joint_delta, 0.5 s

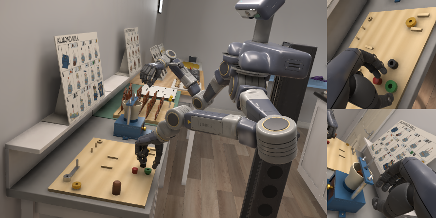R joints 58 48 -28 84 98 -102 -58, 471 -282 217, 22 48 -85, 31 79 53, 20, tips 15 30 124, 21 64 125, 4 64 125, -12 65 122, -28 67 109. L joints 94 78 -109 123 72 -44 -4, 368 250 56, 0 0 -100, -82 58 0, 37, tips 15 -21 125, 24 -73 126, 6 -73 125, -10 -40 66, -21 -39 60. Torso joints 589. Base. Camera 272 1210 549, 7 -95 -29, -99 -11 13

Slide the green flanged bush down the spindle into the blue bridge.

R500500500500500500500501t500500500i500500499m500501499r500500500l500501500 L502468460475465522484499t500499500i500500500m500500500r500500500l500500500 B500500500
